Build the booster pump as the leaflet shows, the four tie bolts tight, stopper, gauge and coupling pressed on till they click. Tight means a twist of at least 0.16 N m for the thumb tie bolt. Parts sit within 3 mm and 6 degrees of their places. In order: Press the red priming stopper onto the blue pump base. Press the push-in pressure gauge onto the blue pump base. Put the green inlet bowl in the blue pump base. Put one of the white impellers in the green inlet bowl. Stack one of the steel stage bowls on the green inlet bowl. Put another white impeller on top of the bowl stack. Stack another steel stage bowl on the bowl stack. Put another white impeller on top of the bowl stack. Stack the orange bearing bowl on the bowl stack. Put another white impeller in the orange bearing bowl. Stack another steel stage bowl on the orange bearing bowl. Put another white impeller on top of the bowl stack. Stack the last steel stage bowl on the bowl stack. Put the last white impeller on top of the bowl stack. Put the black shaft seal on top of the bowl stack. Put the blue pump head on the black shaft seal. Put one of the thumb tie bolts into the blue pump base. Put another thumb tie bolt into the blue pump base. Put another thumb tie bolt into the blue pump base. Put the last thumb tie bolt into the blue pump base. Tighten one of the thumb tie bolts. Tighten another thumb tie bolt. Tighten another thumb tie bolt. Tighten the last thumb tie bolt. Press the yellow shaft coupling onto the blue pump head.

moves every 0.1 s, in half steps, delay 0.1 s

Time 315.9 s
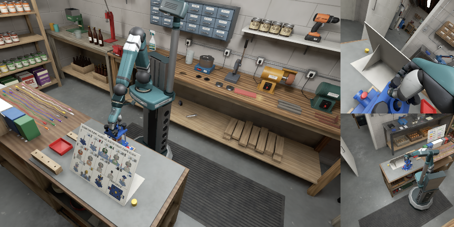C538 R438692449511599494459499409021t516525624i515578626m506543574e457582544

R473504450i501488498
R495504445500496500500i501493499
R522504470500494500500i500500501
R532500477498492500500t504504500i500503501
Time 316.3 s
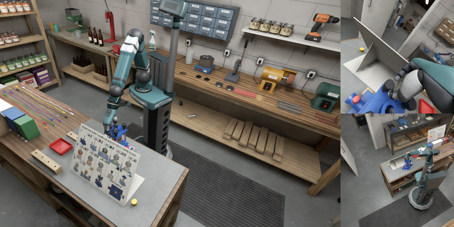C538 R434692444512599495457501410020t512520624i515567624m506543574e455584539

R530502470498492500500t507506500
R528502505t507509499
R522502551t504511499
R501500556500502500500t500503500
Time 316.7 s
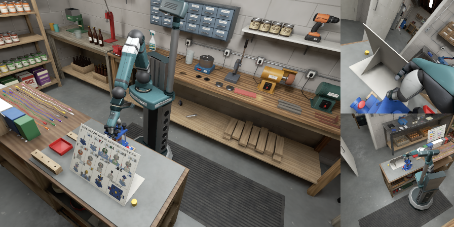C538 R440692441512599496462500408019t516522625i516570625m506543574e456584538

R478502530500506500500t499499500
R467506525502508500500t498498500i499495499
R465504533500508500500i499492499
R467502498500506500500t499499500i499489498
